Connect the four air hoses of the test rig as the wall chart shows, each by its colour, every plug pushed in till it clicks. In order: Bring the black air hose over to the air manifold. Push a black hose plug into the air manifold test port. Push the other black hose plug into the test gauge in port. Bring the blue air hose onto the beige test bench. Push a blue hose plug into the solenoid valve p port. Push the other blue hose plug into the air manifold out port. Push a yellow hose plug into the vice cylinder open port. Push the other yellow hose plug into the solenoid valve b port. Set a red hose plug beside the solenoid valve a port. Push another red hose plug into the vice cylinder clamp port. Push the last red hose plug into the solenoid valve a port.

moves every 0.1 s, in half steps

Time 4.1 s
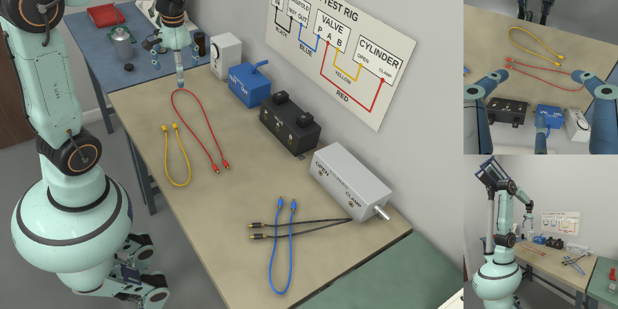C546 R465650478498600501479498598109t500435647i553531647m447531647e408568415

R584530443499526498500t500507500i490494500m510494500
R585532441499526498500t500508500i490494500m510494500
R588532442499526498500t500508500i490494500m510494500
R586532443499524496500t500508500i490494500m510494500
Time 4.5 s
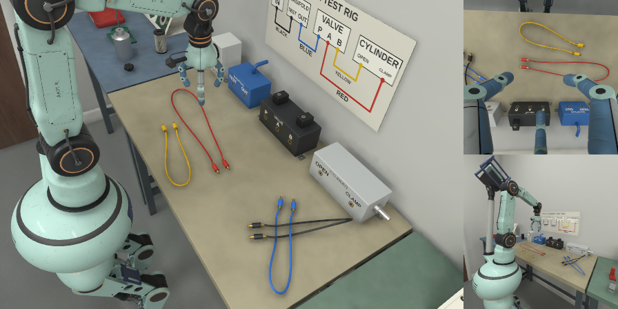C546 R484657466499600502499498600085t500444647i542524647m458524647e414568420

R584530443501522496500t500508500i490494500m510494500
R583532441501520496500t500508500i489494500m511494500
R584532443501518496500t500511500i489494500m511494500
R586534443501518496500t500512500i489494500m511494500
